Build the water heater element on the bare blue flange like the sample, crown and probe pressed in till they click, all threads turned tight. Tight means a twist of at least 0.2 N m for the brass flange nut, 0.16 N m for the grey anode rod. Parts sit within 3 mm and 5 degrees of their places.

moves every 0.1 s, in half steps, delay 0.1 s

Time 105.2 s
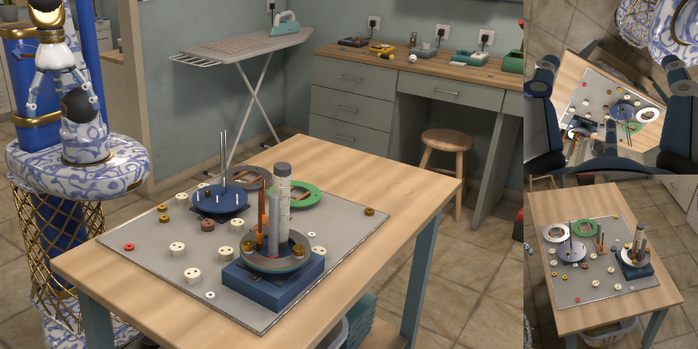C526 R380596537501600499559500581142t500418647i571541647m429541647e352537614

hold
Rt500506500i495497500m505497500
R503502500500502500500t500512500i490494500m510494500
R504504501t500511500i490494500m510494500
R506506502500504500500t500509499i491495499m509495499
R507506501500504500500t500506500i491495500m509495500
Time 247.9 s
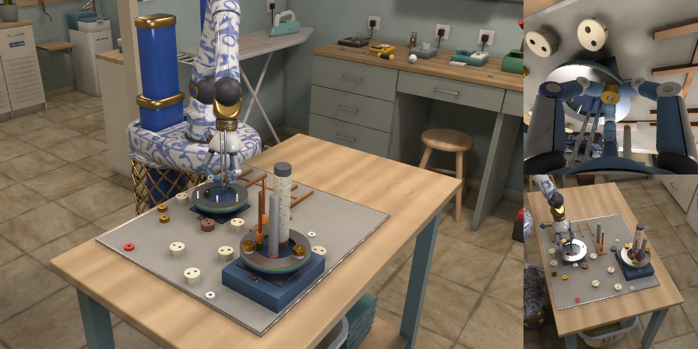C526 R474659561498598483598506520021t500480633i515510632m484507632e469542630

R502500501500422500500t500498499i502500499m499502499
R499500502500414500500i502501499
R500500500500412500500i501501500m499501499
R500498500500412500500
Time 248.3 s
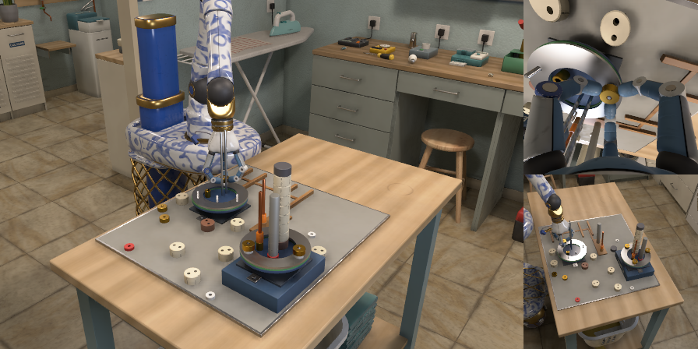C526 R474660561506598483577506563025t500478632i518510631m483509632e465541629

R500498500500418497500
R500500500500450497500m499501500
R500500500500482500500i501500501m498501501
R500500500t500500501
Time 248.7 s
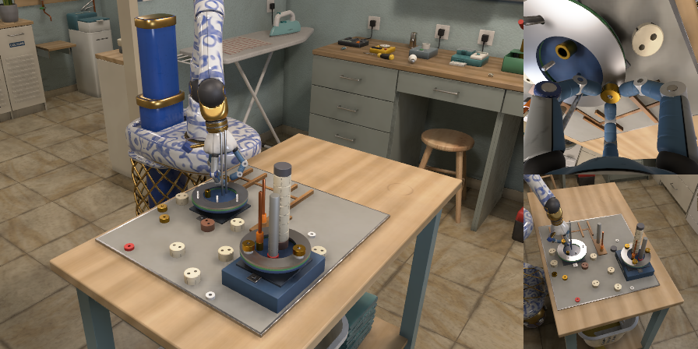C526 R475659561514598489532506594026t500478632i518511632m482510631e460542627

Rm499501501
hold
hold
Rt500506500i496498501m504498501
Ri496498500m504498500
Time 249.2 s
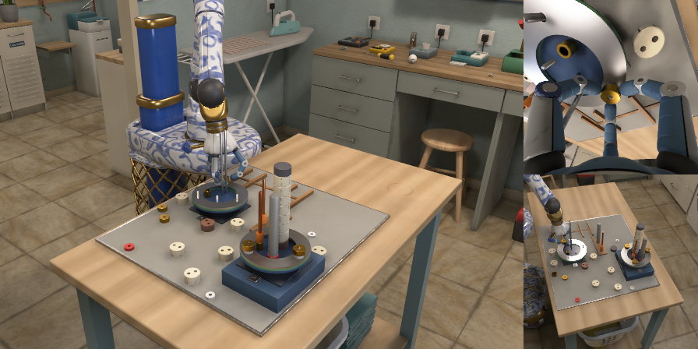C526 R475660561514598489532506595027t500478633i519511632m481511632e460542627

Ri496497500m504498500
Rt500500499i499499499m501500499
Rt500507495i490494493m509495494
Rt500514490i482489485m517490486
Rt500518487i477486479m522487481
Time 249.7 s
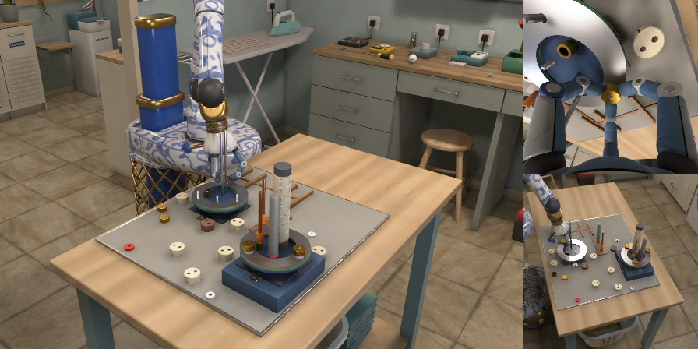C526 R474660561514598489532506595020t500482632i516510632m486508632e460542627

Rt500514491i482489486m516490487
R500496500500510500500t500512492i485490489m513491490
R500498500500528500500
R500498500500540500500
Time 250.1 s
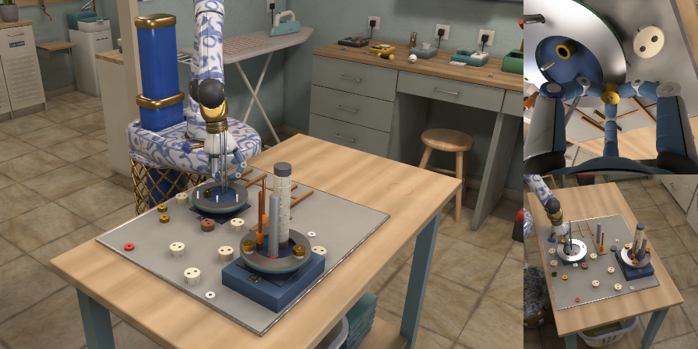C526 R475660561513598488537506593018t500482632i515510632m487508631e461542627

R500498500500544500500
R500498500500544500500
R502498501500544500500
R502498501500544500500
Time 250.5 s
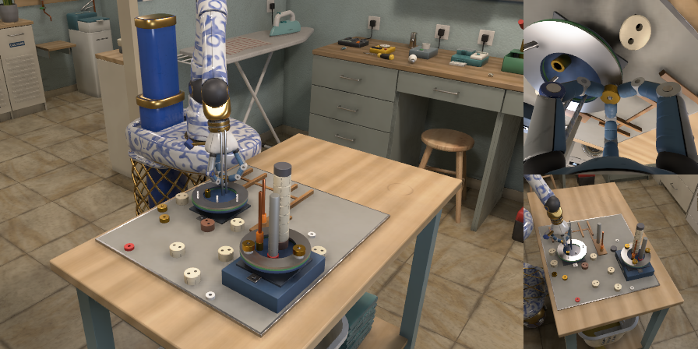C526 R474660561509598485562506578018t500482632i515509632m486508631e462541628

R500498500500546500500t500514491i484489488m514490489
R502498501500546500500t500513491m514491489
R500498503500544500500t500513492i485490489m513491490
R500498503500544500500t500515490i483489487m515490488
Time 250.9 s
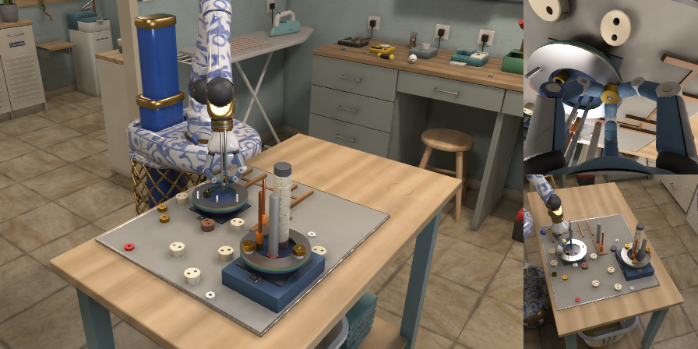C526 R474660561504598482587506549018t500482632i515509632m486508631e466541630

R500498503500544500500t500516489i481487485m518489485e523502506
R500498503500544500500t500518487i480486483m520488483
R502498501500544500500
R500498503502534501500
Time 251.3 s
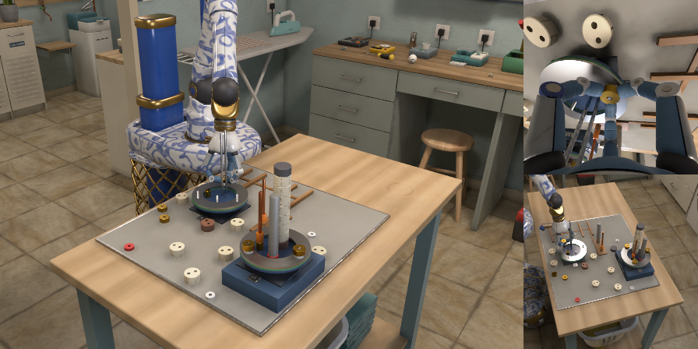C526 R474660560498598482598505518018t500482632i514509631m486508631e470542630

R500496503502516501500
R500498503500504500500
hold
hold
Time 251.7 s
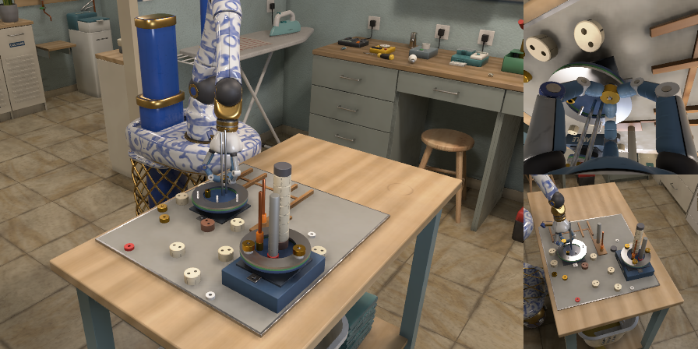C526 R474660560496598483600506507018t500482632i514509631m486508632e471542630

R500500500500500500500
hold
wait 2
R500498503500494500500t500511493i488490491m513492491
R500498503500486500500t500502499i497498499m503498499
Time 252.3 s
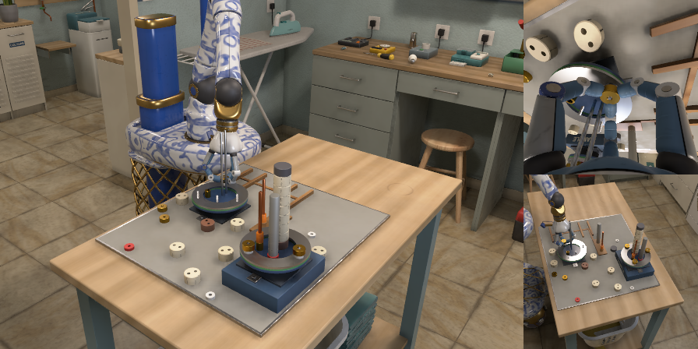C526 R474660560496598483600506507018t500482632i514509631m486508631e472542630

R500498503500476500500t500499500i501500500m500501500
R502498501500464500500t500499500i501500500m499501500
R500498500500442500500t500499499i502500499m499501499
R500500500500422500500t500498499i502501499m499501499
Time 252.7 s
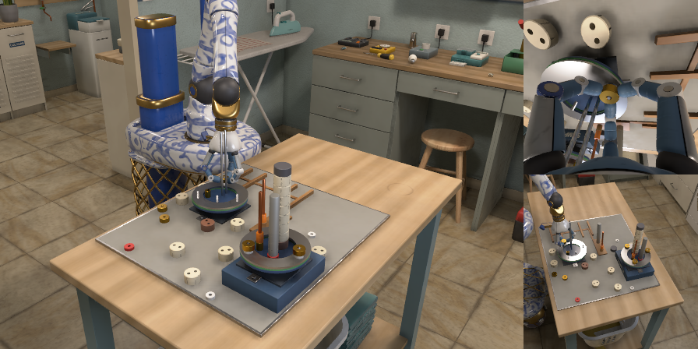C526 R474659561501598482593506536023t500479633i516510632m484508632e468541630

R500500500500416500500t500498499i502501499m498501499
R500500500500412500500i502500500
R500498500500412500500i501500500
R498498499501418498500t500501500i501500501m498501501
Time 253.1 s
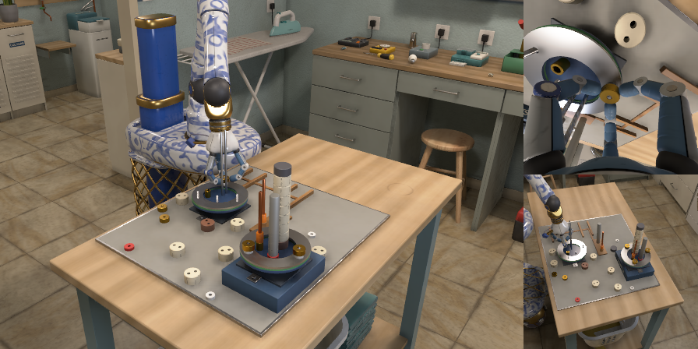C526 R475659561511598486552507585026t500477632i518511632m483509631e462541628

R500500500501448498500
Ri501500501m499501501
hold
hold
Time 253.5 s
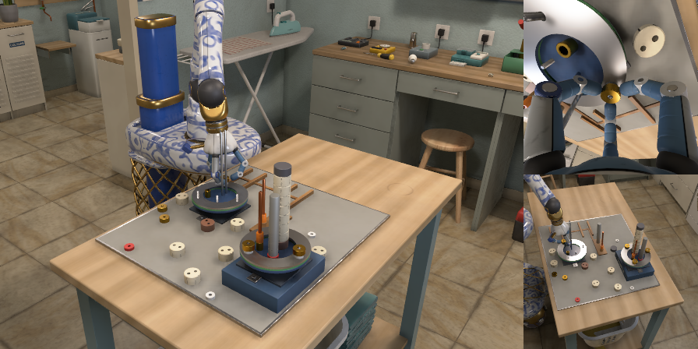C526 R475660561514598489531506595028t500478632i519511633m481510632e460542627

Rt500503500i498498500m502499500
Rt500505500i496497500m504498500
Rt500502500i500499500m504498500
Rt500499500m504498500
R500500500t500503498i495497497m504498498
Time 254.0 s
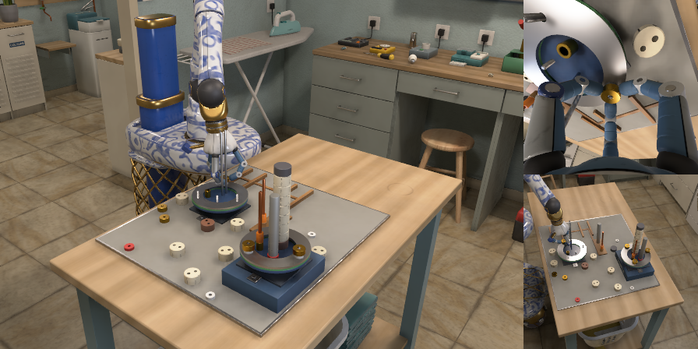C526 R475659561514598489532506595023t500479633i519511633m486508632e460542627

Rt500511494i485491490m512493491
Rt500514491i481489486m515491487
Rt500513492i483490487m514492488
R500498500500502500500i484490488m514492489
R500498500500518500500t500512493
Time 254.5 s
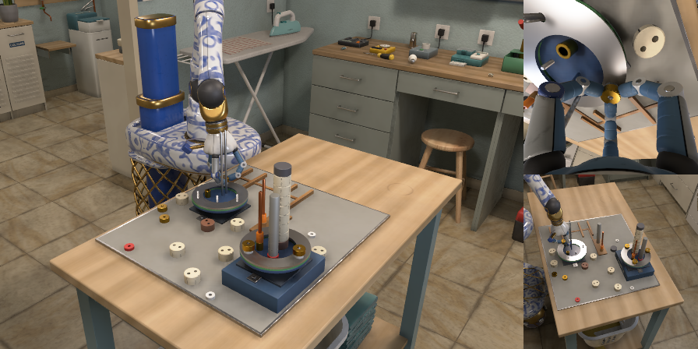C526 R475660561514598489532506595019t500481632i516510632m487507631e460542626

R500498500500536500500i484489489
R500498500500544500500
R500498500500544500500
R500498500500544500500
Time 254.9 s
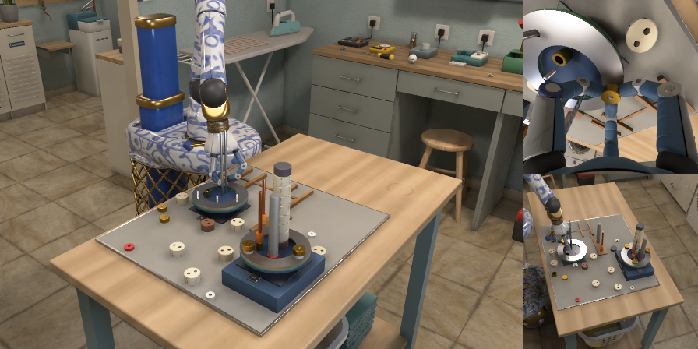C526 R475660561511598486552506585019t500481632i516510632m488508631e462542628

R500498500499544502500
R499498502499546502500
R499498502500546500500
R499498502500544500500t500513491m514490488
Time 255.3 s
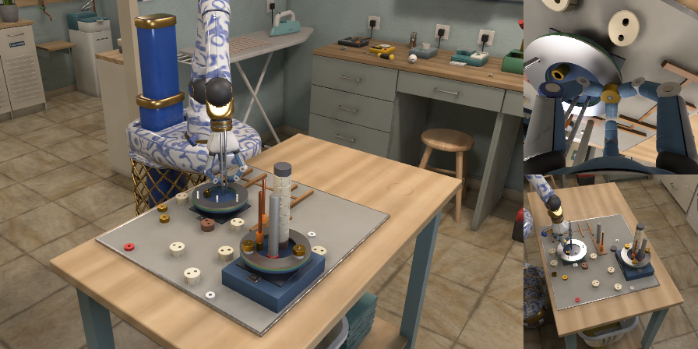C526 R474660561505598483580506560018t500481632i515510631m487508631e465541629

R500498503500544500500t500515490i483488487m516489486
R500498503500544500500t500516488i481487484m518487483e522502505
R500498503500544500500t500517487i480487483m519487482
R500498503500544500500
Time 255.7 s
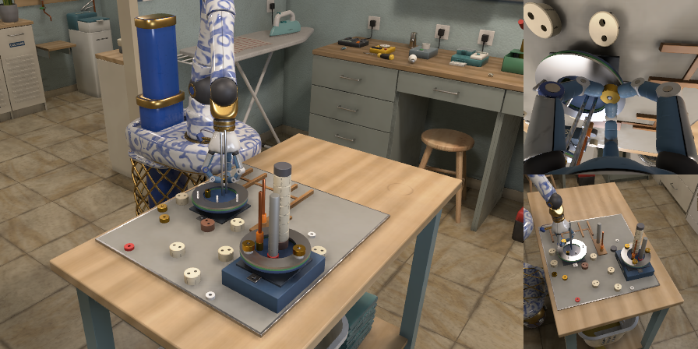C526 R474660560500598482595506530018t500481632i514510631m487508631e469542630

R500498503500542500500i482486484
R500498503500526500500
hold
hold
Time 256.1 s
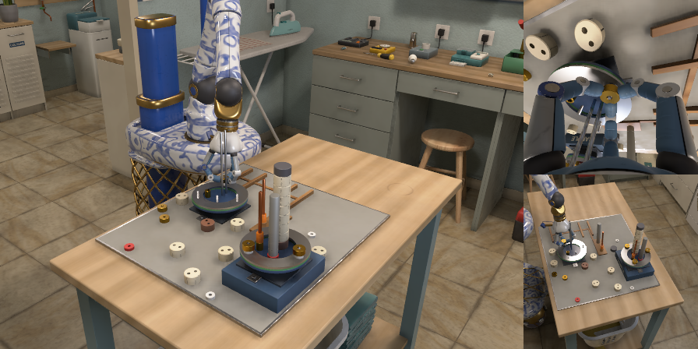C526 R474660560495598483600506507018t500481632i514510631m487508631e471542630

R500500500500500500500
hold
hold
hold
R500498503500494500500t500515489i484488488m516488485
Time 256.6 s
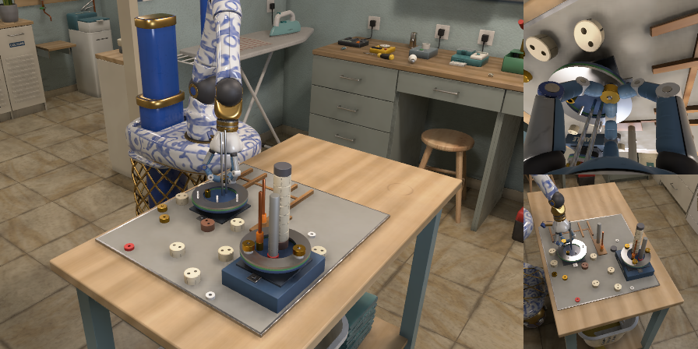C526 R474660560495598483600506506018t500481632i514510631m487508631e471542630

R500498503500486500500t500507496i493494496m507494495
R500498503500476500500t500499500i500499500m501500500
R500498503500464500500i501500500m500501500
R500498500500442500500t500499500i502500500m499502500
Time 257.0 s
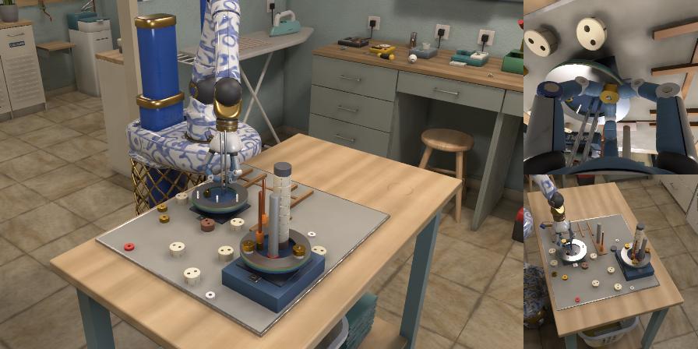C526 R474660560497598482598506517020t500480633i514511632m486507632e470542630

R500500500500424500500t500499499i502501499m499502499
R500500500500416500500t500498499i502501499m498501499
R500498500501412498500m499501499
R500498500501412498500i501500500
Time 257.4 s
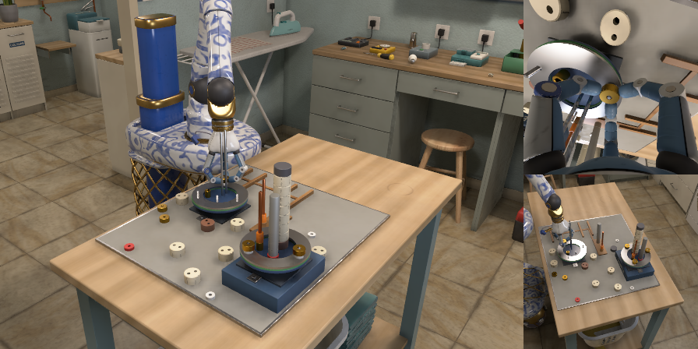C526 R475660561507598484572506569025t500477632i517512631m484509631e463541629

R498500499498418499500t500501500m498501500
R500500500498448499500i501499501m497501501
R500500500500482500500i501499501m498501501
hold
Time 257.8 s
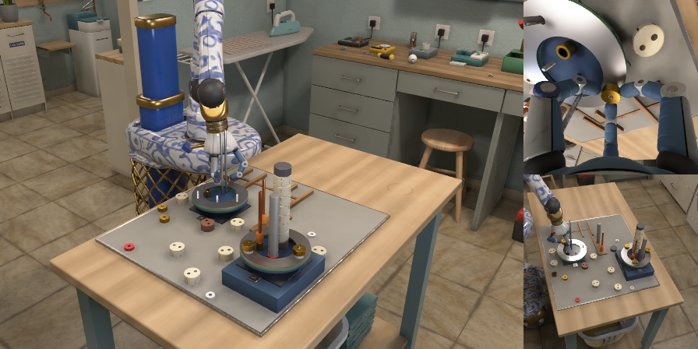C526 R475659561514598488532507595027t500477632i518512632m482510631e460542627

hold
Rt500503501i502499501m501499501
Rt500505501m503498501
Ri501499500m504498500
Rt500499500m504497500
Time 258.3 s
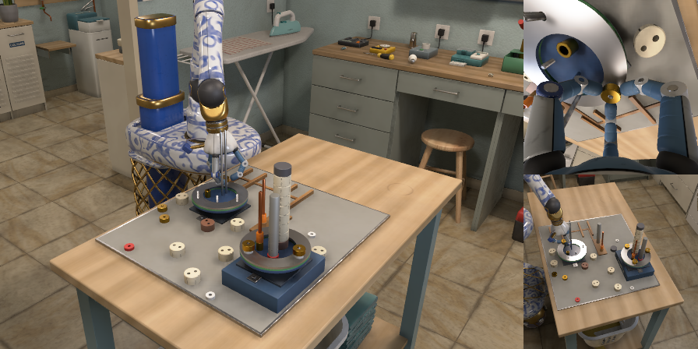C526 R475660561514598489532507595025t500480633i520511633m483510633e460542627

Rt500503498i495497498m504498498
Rt500510493i486492491m512493491
Rt500517489i479488484m519489484
R500498500t500518488i478487482m520489482
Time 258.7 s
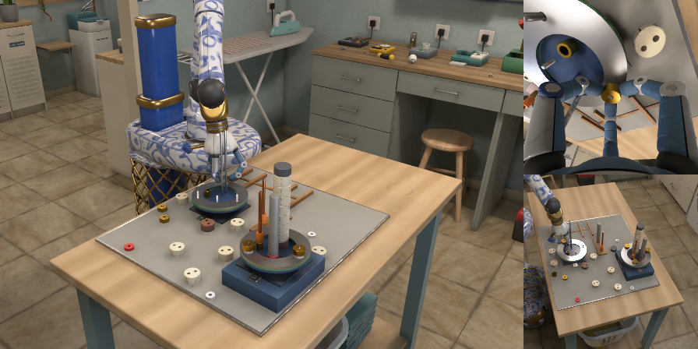C526 R475660561514598489532506595021t500481633i518510632m487508632e460542626

R500496500500504500500m519489483
R500496500500518500500t500517488
R499498502500536500500
R500498503500544500500
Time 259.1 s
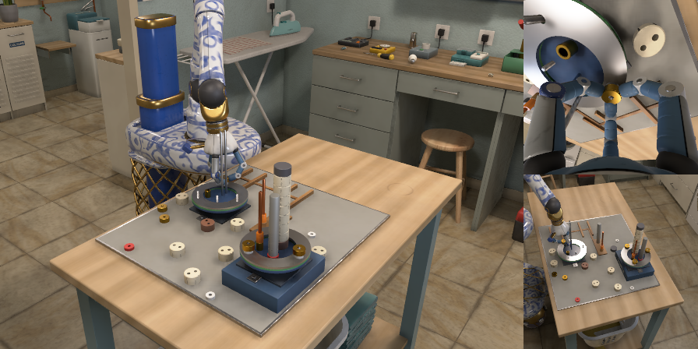C526 R475660561512598488540506591019t500482632i517511631m488507631e461542627

R500496503500544500500
R500498503500544500500
R500498503500546500500
R500496503500546500500
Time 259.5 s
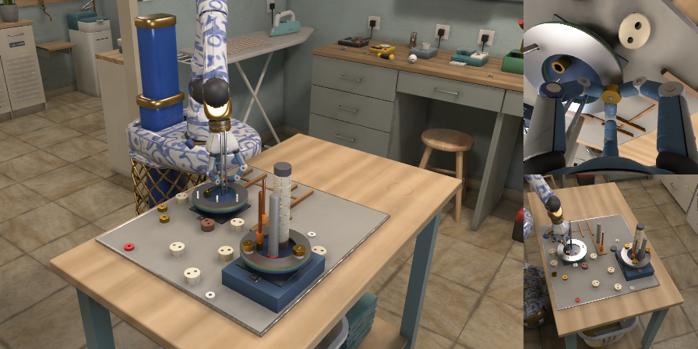C526 R475660560508598484568507573019t500482632i517510631m487507631e463541629

R500496503500544500500
R502498504500544500500
R502498504500546500500
R502496504501546498500t500517487i480487484
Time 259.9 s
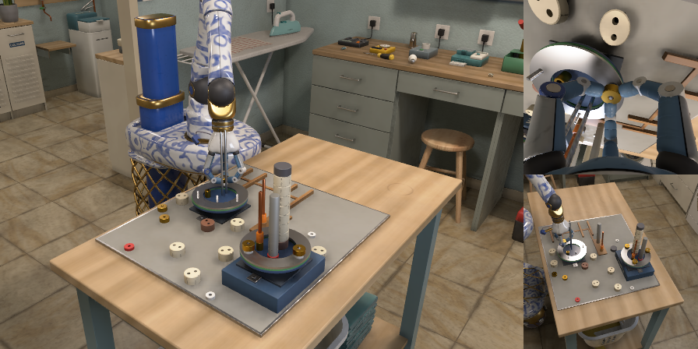C526 R474660560502598482589507546019t500482632i517510631m487507631e466541630

R502496504500544500500e520502507
R502498504500544500500
R502496504500542500500
R502496504500526500500
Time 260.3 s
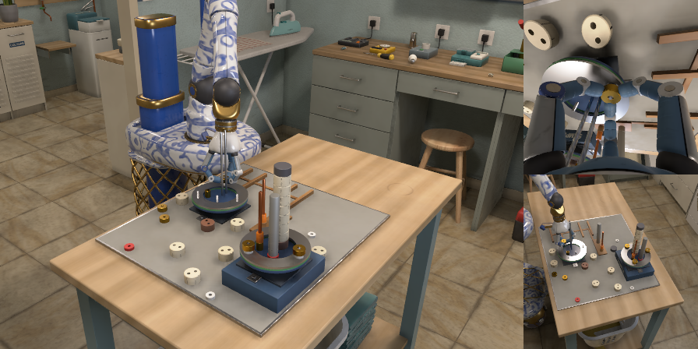C526 R474660560497598483599506515019t500482632i517510631m487506631e470542630

hold
R503496505500502500500
hold
hold
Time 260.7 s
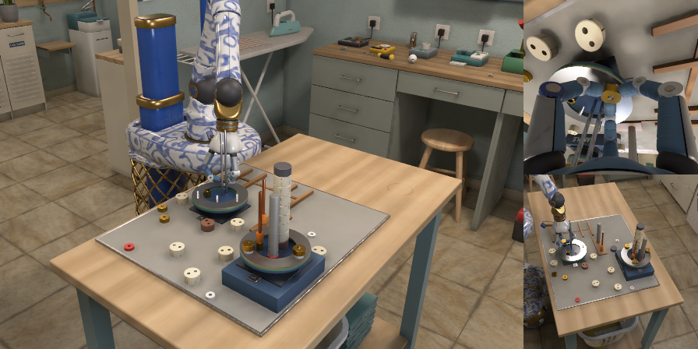C526 R474660560495598483600506506019t500482632i516510631m487506631e471542630

R502498501i481487485
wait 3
R500500500
hold
hold
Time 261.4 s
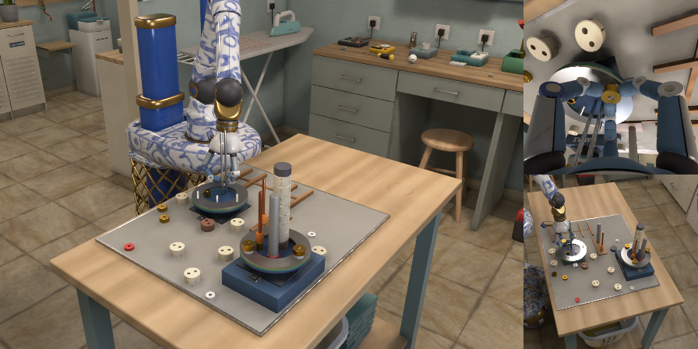C526 R474660560495598483600506507019t500482632i517510631m487507631e471542630

hold
R502498501i481487486m518490484
R503498503500494500500t500508495i490493494m510495493
R503496505498486499500t500500499i499500500m501500500
R503496505498476499500t500499500i501500500m500501500
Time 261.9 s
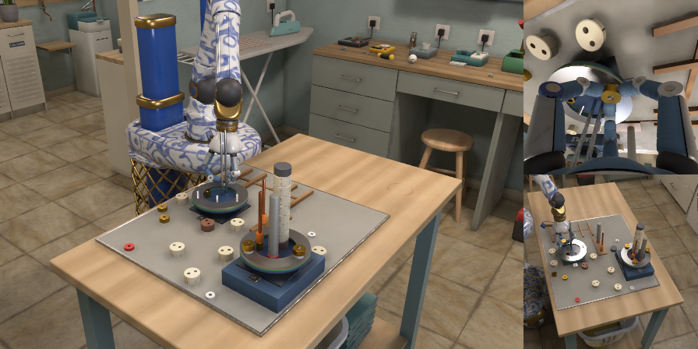C526 R474660560496598483599506510019t500481632i517510632m487506631e471542630

R502498504500464500500t500499500i501501500m500501500
R500500503500442500500t500499499i502501500m500502499
R502500501500422500500t500498499i503502500m499502499
R500498500500414500500t500495499i505502500m493506499
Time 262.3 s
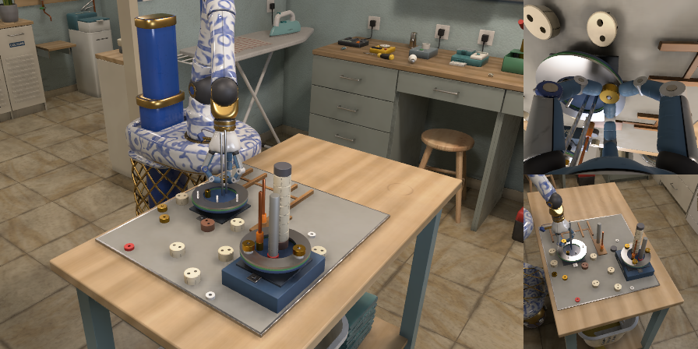C526 R475660561503598482586506550025t500478632i519511632m484508632e465541630

R500498500500414500500t500495500i503501501m492505500
R500500500500414500500i502501501m494504501
R500500500501418498500t500500501m498501501
R498500499501448498500
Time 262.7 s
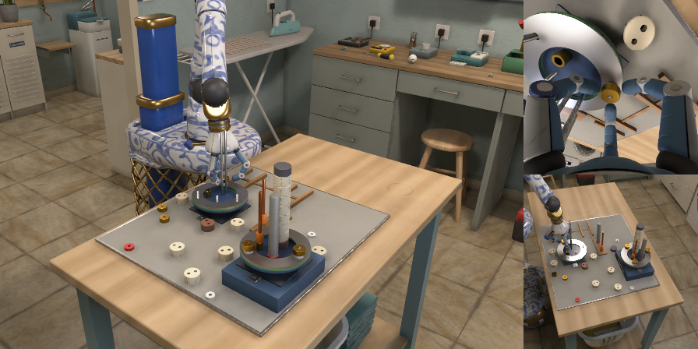C526 R475660561513598488539506592036t500473632i522513633m477513632e460542627

Rt500501500
hold
hold
Rt500503500i498499500m502499500
Rt500509500i493496500m507496500
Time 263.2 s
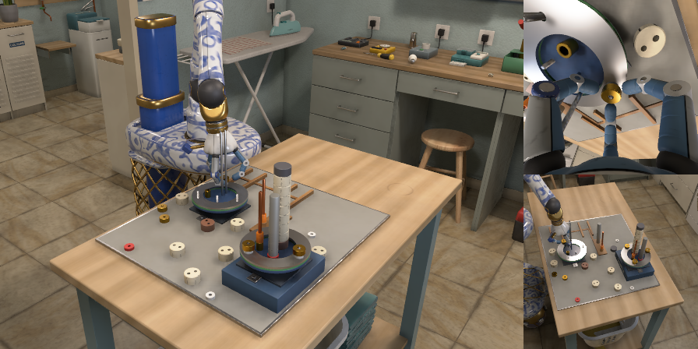C526 R475660561514598489532506595035t500474632i522513633m478513632e460542626

Rt500506500i495497500m506497500
Rt500504497i493496496m507496496
Rt500508494i487492490m512493491
Rt500510493i484491488m514492489
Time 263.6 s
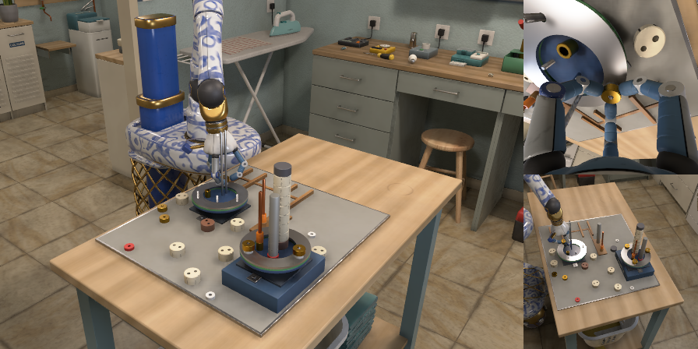C526 R475660561514598489532506595022t500481632i517510632m485509631e460542626

R500498500500502500500m512493491
R500496500500516500500t500511494i485491490m512493492
R500496500500530500500
R502498501500538500500
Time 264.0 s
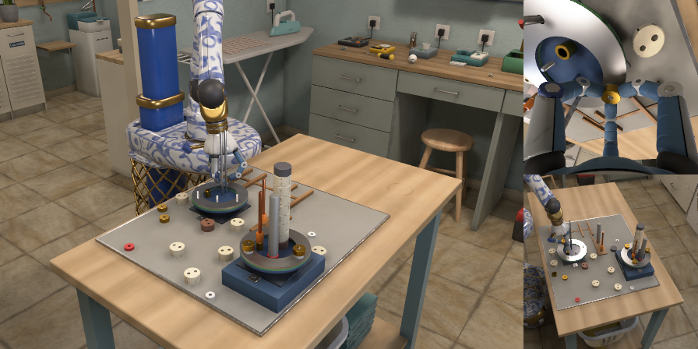C526 R475660561513598488540506592019t500482631i516509631m486508630e460542627

R500498500500540500500i484490488m513492490
R502498501500540500500i485491489m512492491
R502498501500538500500
R500498503500538500500t500512493i483490489
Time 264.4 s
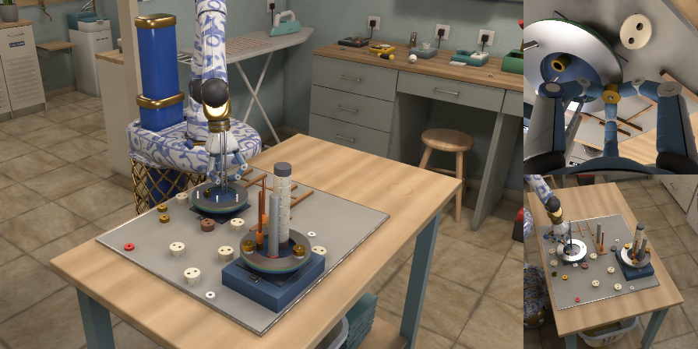C526 R475660560509598484565506576019t500482631i516509631m487508630e462541628

R500498503500540500500t500513491i481489486m514491488
R500498503500540500500t500515490i480488484m516490486
R502498501500538500500t500516489i479488483m518489485
R500498503500538500500
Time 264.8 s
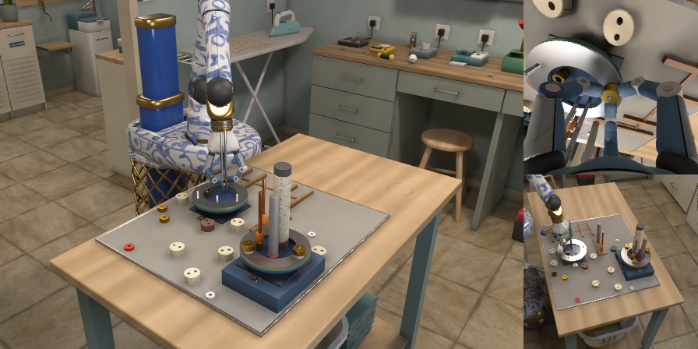C526 R474660560505598482582506557019t500482632i516509631m486508630e464541629

R500498503500540500500
R500498503500540500500
R500498503500538500500e522502505
R500498503500538500500
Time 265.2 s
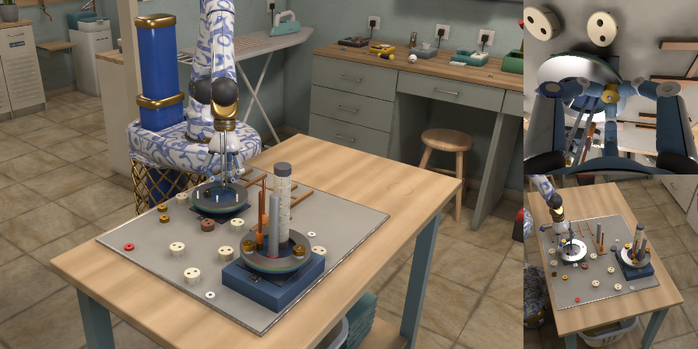C526 R474660560500598482595506531018t500482632i516509631m487508630e467541630

R502498504500538500500
R502498504500524500500
hold
hold
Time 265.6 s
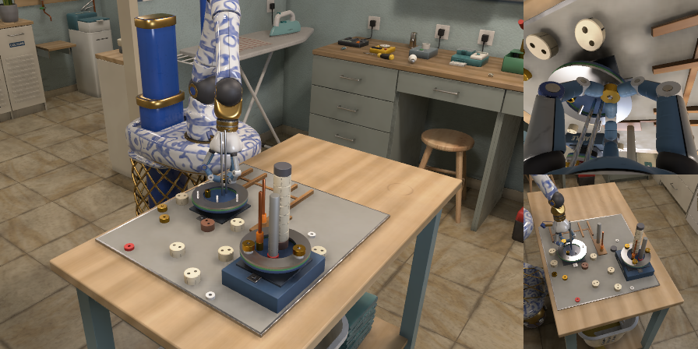C526 R474660560495598482600506507018t500481632i516508631m487508630e471542630

R500500500
Rt500517488i480488483m517488485
R502498501
hold
R500500500
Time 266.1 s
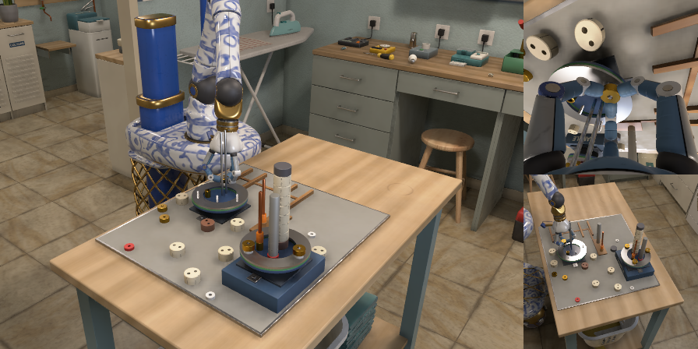C526 R474660560495598482600506507018t500482632i516508631m487508630e471542630

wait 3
R500500500500500500500t500516489i481488485m516488486
R500498503500494500500t500508495i490494494m508494494
R502498504501488498500t500499500i499500500m501500500
R502498504501478498500i501500500m500501500
R500498503500464500500t500499500i501500500m500501500
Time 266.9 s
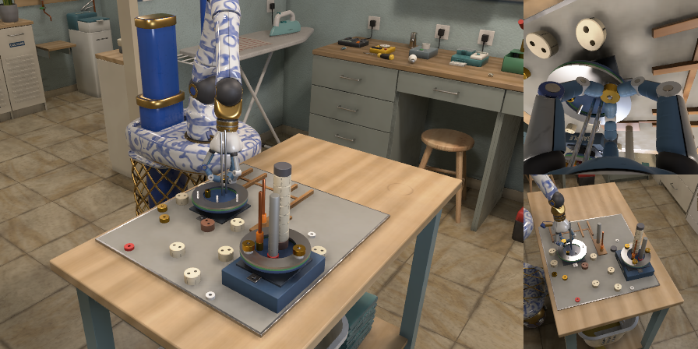C526 R474660560497598483599506514021t500480632i516509632m486508631e469542630

R499500502500438500500t500499499i502501499m499501499
R500500500500414500500t500498499i503501499m498501499
R500500500498404499500t500495500i506503500m493504500
R500498500500410497500t500495500i505503501m493504501
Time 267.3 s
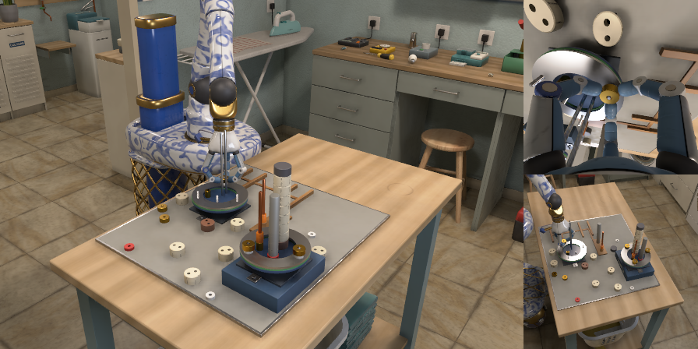C526 R475660561505598483579506561025t500477632i519510631m484509631e463541629

R500498500501444498500t500497500i503502501
R500500500500478500500m498501501
Rm499500501
Rt500501501
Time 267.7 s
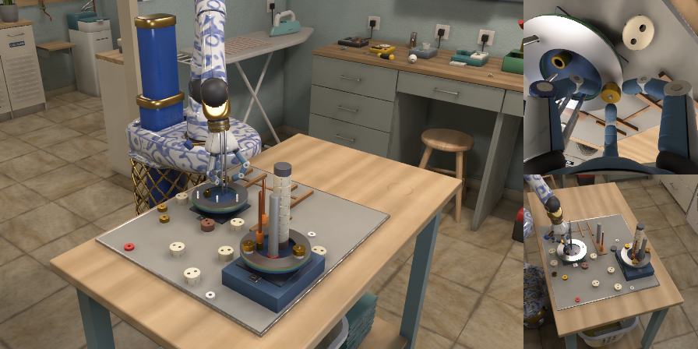C526 R475660561511598486554506584036t500473632i522512632m478513632e461541628

Rt500504501i498499501m502499501
Rt500509500i493497500m507496500
Rt500509500i492496500m508496500
Rt500504497i494497496m506496496
